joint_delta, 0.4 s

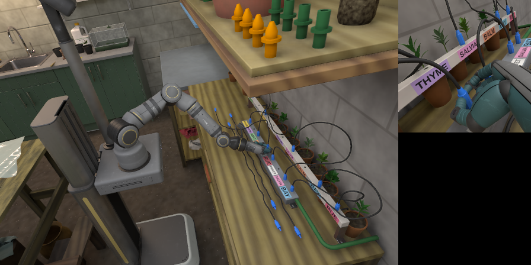R joints -35 70 -43 94 30 -31 100, 676 -48 48, 88 27 -40, 30 -95 2, 1, tips 15 29 89, 16 49 91, 6 38 52. Torso joints 574. Base. Camera 316 -849 814, 5 80 -60, 98 -16 -13

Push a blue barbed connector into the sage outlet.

R500507503499505499500499t501517490i504483488m500500500 B500500500
